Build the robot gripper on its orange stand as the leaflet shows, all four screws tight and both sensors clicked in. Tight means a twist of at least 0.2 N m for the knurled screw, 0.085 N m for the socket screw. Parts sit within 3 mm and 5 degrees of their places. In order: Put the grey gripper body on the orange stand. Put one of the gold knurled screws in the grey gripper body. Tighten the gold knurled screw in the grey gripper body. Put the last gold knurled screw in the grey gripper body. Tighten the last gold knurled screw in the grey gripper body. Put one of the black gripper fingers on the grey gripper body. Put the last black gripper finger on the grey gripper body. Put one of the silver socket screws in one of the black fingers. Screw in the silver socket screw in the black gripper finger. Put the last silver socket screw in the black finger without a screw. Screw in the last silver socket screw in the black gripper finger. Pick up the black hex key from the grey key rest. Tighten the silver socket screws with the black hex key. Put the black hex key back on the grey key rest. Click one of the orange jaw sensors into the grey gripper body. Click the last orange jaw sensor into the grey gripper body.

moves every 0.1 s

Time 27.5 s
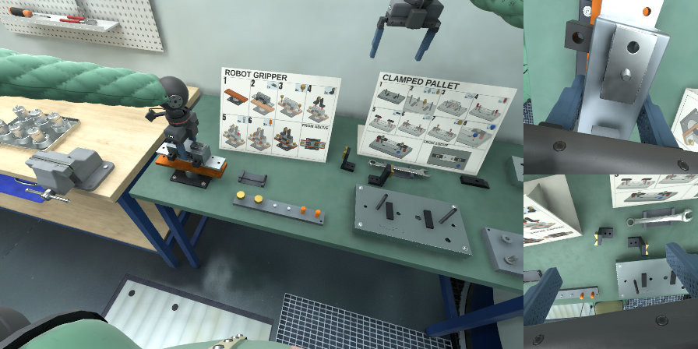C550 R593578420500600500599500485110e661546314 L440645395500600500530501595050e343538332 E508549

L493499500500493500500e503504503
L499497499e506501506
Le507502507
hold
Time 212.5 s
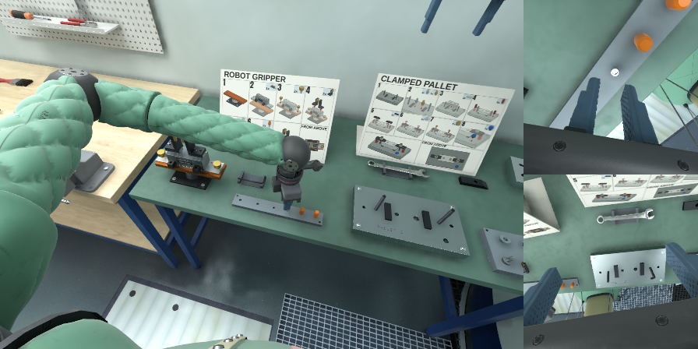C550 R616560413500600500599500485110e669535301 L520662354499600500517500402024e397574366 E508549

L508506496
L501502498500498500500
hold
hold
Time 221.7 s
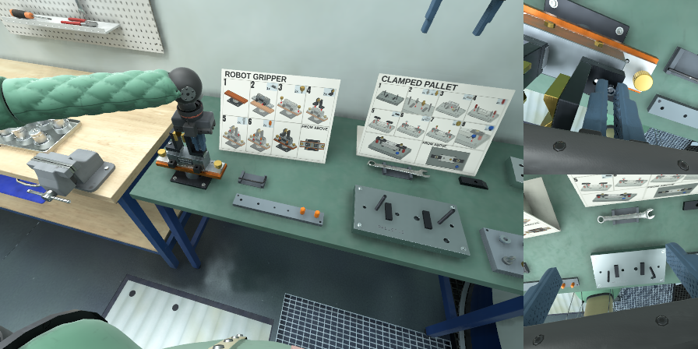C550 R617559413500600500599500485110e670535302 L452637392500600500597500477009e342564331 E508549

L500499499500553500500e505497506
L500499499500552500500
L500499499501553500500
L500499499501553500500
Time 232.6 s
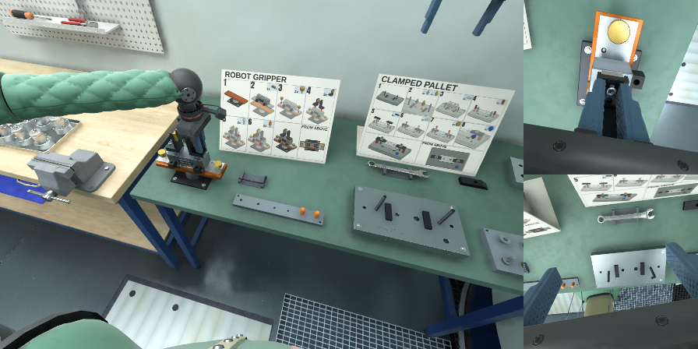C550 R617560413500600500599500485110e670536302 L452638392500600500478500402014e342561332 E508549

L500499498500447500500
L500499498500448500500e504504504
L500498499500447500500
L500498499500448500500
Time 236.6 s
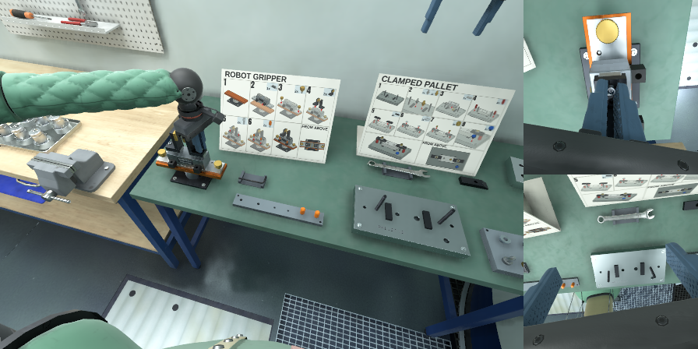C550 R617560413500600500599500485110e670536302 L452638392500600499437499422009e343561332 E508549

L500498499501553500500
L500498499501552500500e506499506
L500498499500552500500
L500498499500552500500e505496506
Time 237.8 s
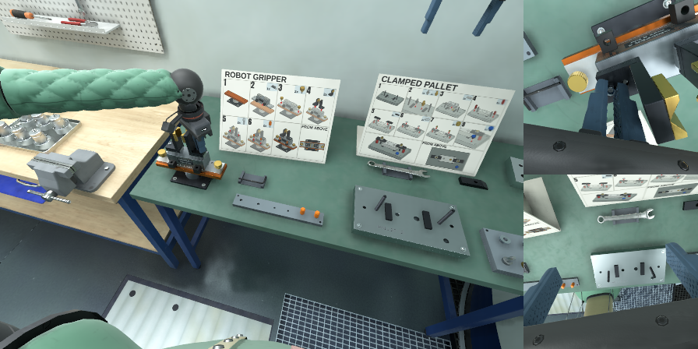C550 R617560413500600500599500485110e670536302 L452638392499600500436500577009e343558333 E508549

L500498499500500500514
L500498499500500500505
hold
L500499499
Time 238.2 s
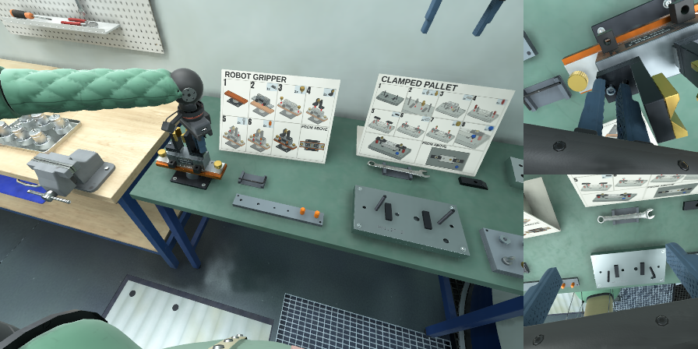C550 R617560413500600500599500485110e670536302 L452638392499600500436500577014e343558333 E508549

L500499499501496500500
L500499499501478500500
L500499499500458500500e503502504
L500499499500449500500
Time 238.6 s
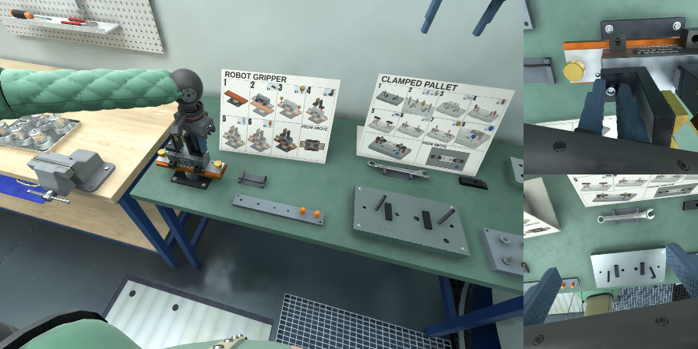C550 R617560413500600500599500485110e670536302 L452638392500600500410500543014e343558333 E508549

L500498499500448500500
L500498498500447500500e504505504
L500498498500448500500
L500499499500447500500
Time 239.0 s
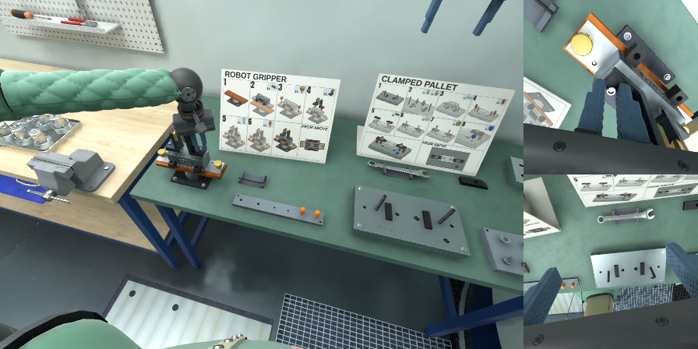C550 R617560413500600500599500485110e670535302 L452638392500600500406500465014e343559332 E508549

L500499499500448500500e504505504
L500499499500448500500
L500498499500448500500
L500499499500448500500e505503505
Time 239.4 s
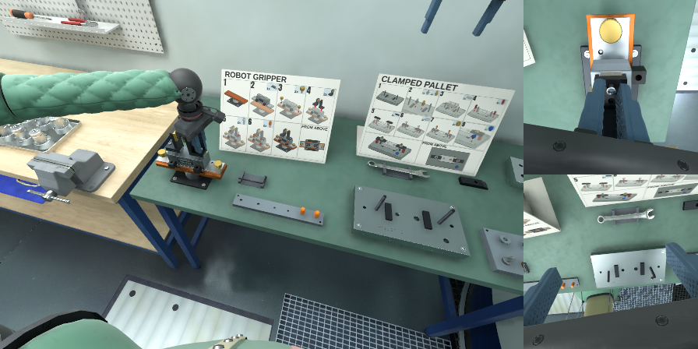C550 R617560413500600500599500485110e670536302 L452638392500600500459500409014e342561332 E508549

L500499499500448500500
L500498499500447500500
L500499498500448500500
L500499499500448500500e507505506
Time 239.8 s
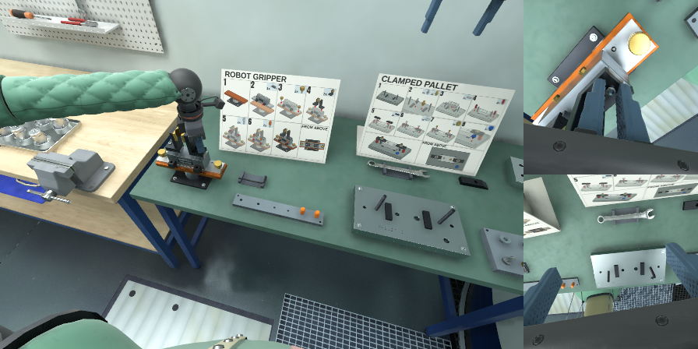C550 R617560413500600500599500485110e670535302 L452638392501600500536500407014e342563331 E508549

L500499499500448500500
L500498499500447500500
L500499498500446500500e506506505
L500498499500446500500
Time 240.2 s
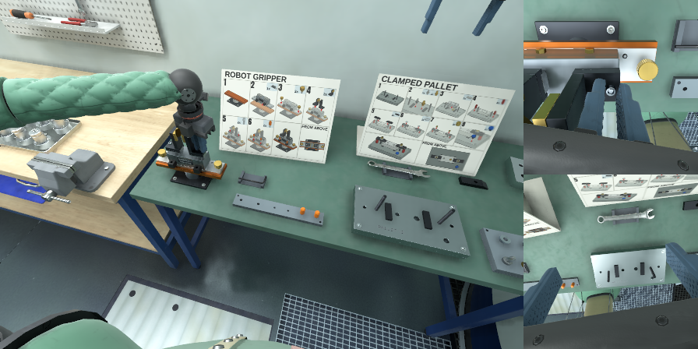C550 R617560413500600500599500485110e670536302 L452638392500600500592500462014e342564331 E508549

L500498499500447500500
L500499499500448500500e504505504
L500499499500448500500
L500498499500448500500
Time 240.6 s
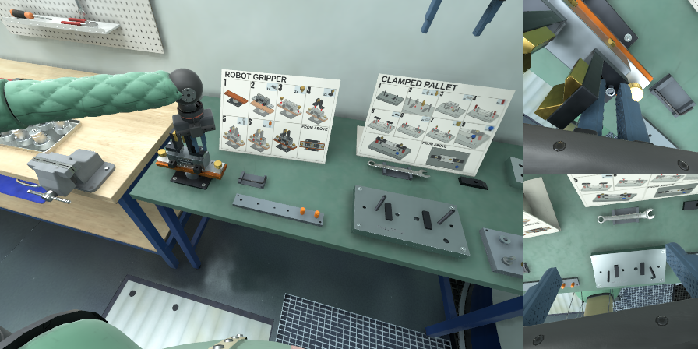C550 R617560413500600500599500485110e670536302 L452638392500600500592500539014e342566331 E508549

L500499498500448500500e506506505
L500499499500448500500
L500498499500450500500e504504504
L500499499500469500500
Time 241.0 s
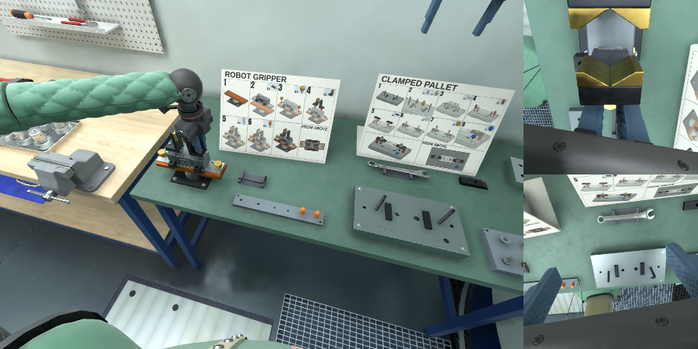C550 R617560413500600500599500485110e670536302 L452638392500600500542500591014e342567331 E508549

L500498499500489500500
hold
L500499499501500500487
hold
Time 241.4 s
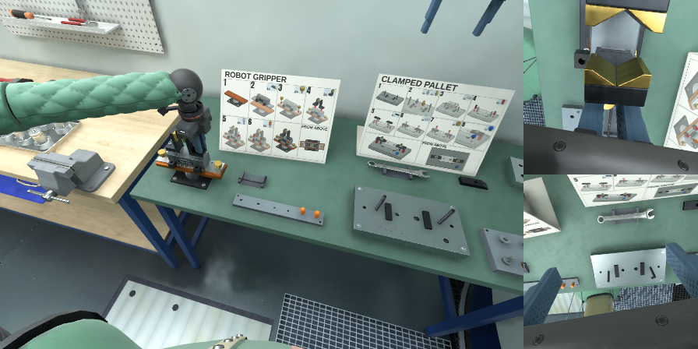C550 R617560413500600500599500485110e670536302 L452638392500600500538500592010e342567331 E508549

L500499498500501500500
L500498499
L500498499500504500500
L500498499500522500500
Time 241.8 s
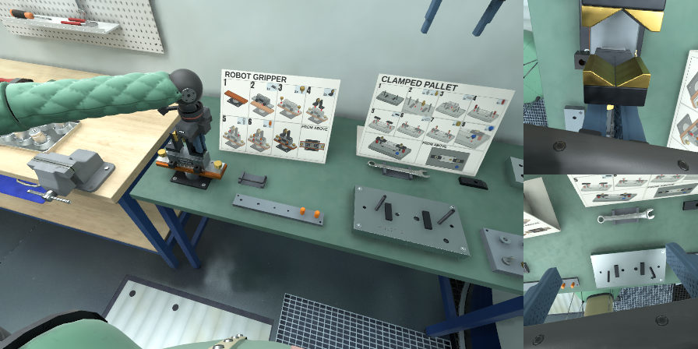C550 R617560413500600500599500485110e670536302 L452638392500600500545500589009e342567331 E508549

L500498499500541500500
L500498499500550500500e505497506
L500498499500553500500
L500498499500553500500
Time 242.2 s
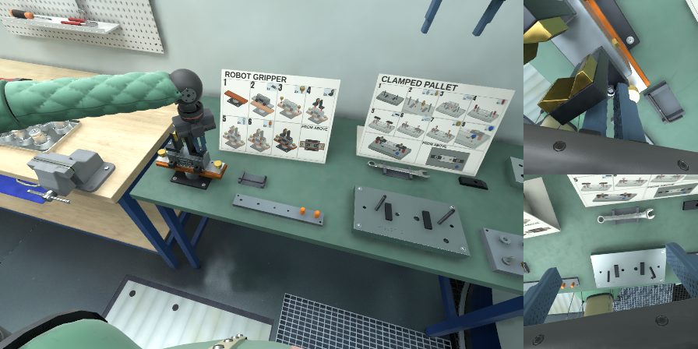C550 R617560413500600500599500485110e670536302 L452638392500600500594500534009e342566331 E508549

L500498499500552500500e505497506
L500498499500553500500
L500498499500553500500
L500498499500553500500e505497506
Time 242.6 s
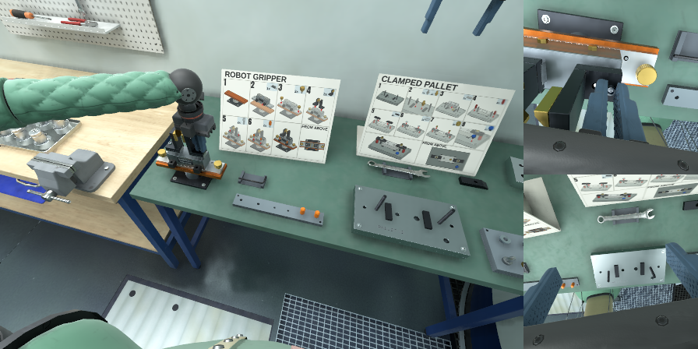C550 R617560413500600500599500485110e670536302 L452638392500600500590500457009e342565331 E508549

L500498499500552500500
L500498499500553500500
L500498499500553500500e505497506
L500498499500554500500
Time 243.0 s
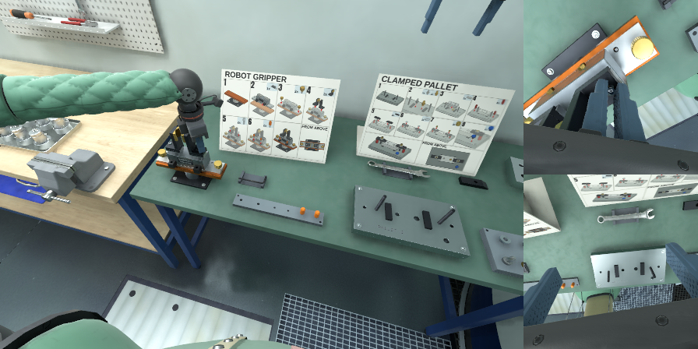C550 R617560413500600500599500485110e670536302 L452638392500600499532500405009e342562332 E508549

L500498499500553500500
L500498499500553500500e504499505
L500498499500553500500
L500498499500552500500e505497506
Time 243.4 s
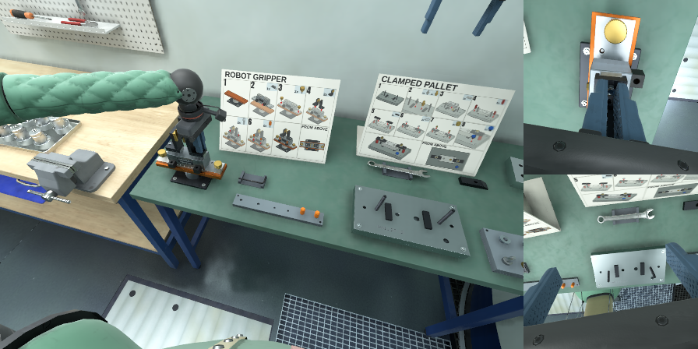C550 R617560413500600500599500485110e670536302 L452638392500600499455499411009e343561332 E508549

L500498499500552499500
L500498499500554499500
L500498499501553500500e506499506
L500498499501552500500
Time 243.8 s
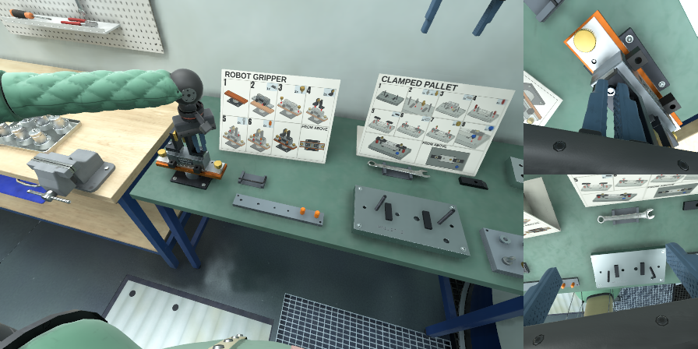C550 R617560413500600500599500485110e670536302 L452638392500600500405500470009e343560332 E508549

L500498499500553500500e505496506
L500498499500553500500
L500498499500552500500
L500498499500552499500e505499505
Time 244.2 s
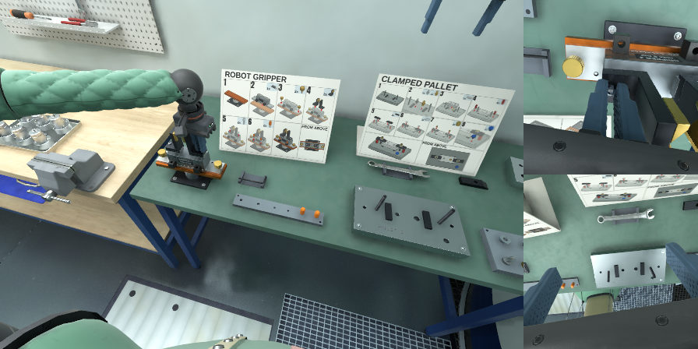C550 R617560413500600500599500485110e670536302 L452638392499600500412500548009e343558333 E508549

L500498499500549499500
L500498499500530500500
L500498499500510500500
hold
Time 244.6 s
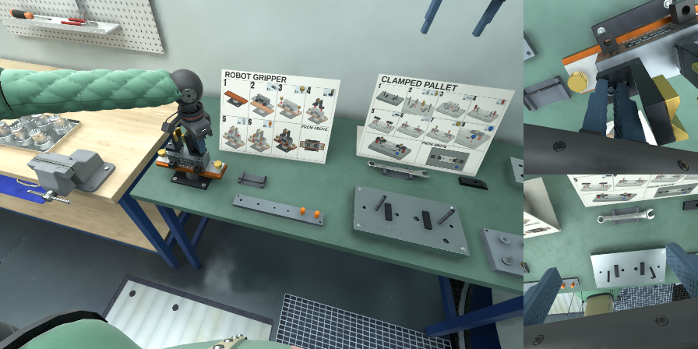C550 R617560413500600500599500485110e670536301 L452639392500600500436500577009e343558333 E508549

hold
L500498499501500500515
L500498499501500500505
hold
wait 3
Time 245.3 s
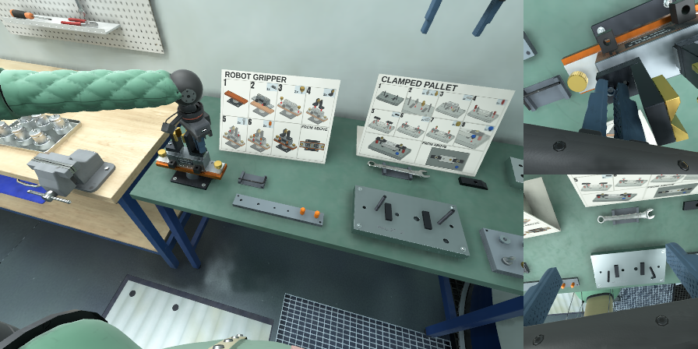C550 R617560413500600500599500485110e670536301 L452639392500600500436500577009e343558332 E508549

hold
hold
L500499499500496500500
L500499499500478500500
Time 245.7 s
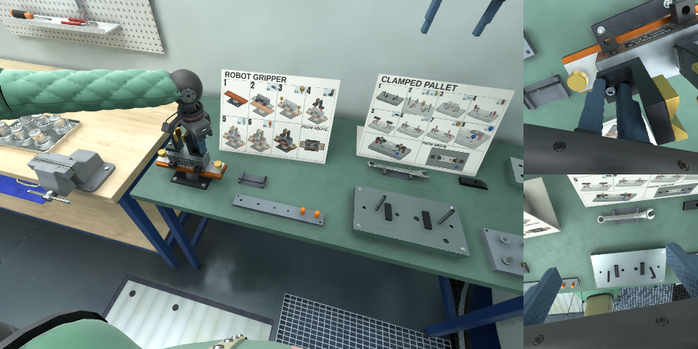C550 R617560413500600500599500485110e670536302 L452638392500600500434500575014e343558333 E508549

L500499499500458500500e506502506
L500499499500450500500
L500498499500447500500
L500499498500447500500
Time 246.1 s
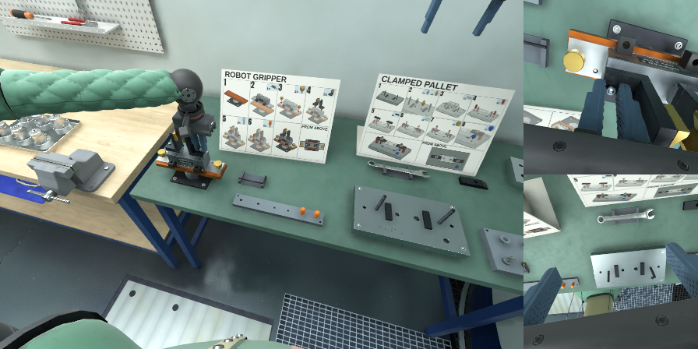C550 R617560413500600500599500485110e670536302 L452638392500600500401500515014e343559332 E508549

L500499498500447500500e505503505
L500499499500447500500
L500498499500447500500
L500499498500446500500
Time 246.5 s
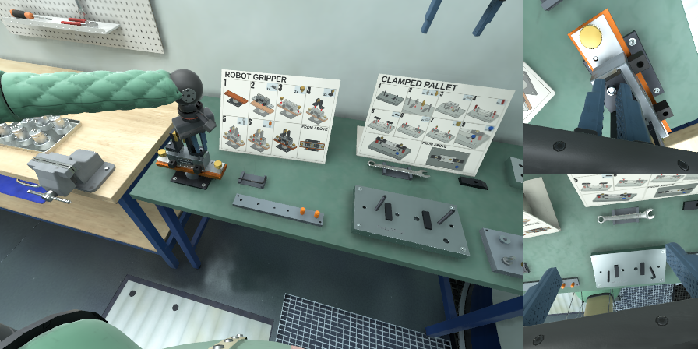C550 R617560413500600500599500485110e670536302 L452638392500600500421500439014e342560332 E508549

L500498499500448500500e505503505
L500499499500448500500
L500499499500447500500
L500499499500448500500e504506504
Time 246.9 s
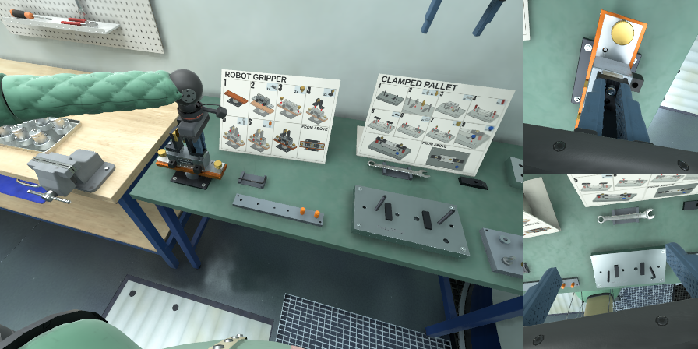C550 R617560413500600500599500485110e670536302 L452639392500600500488500401014e342562332 E508549

L500498499500447500500
L500498499500448500500
L500499499500447500500e504505504
L500499499500448500500
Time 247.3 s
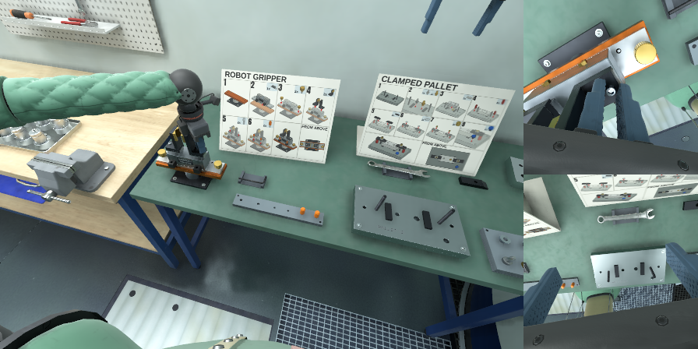C550 R617560413500600500599500485110e670536302 L452638392500600500562500422014e342563331 E508549

L500498499500447500500
L500499498500447500500e504505504
L500499499500447500500
L500499499500447500500
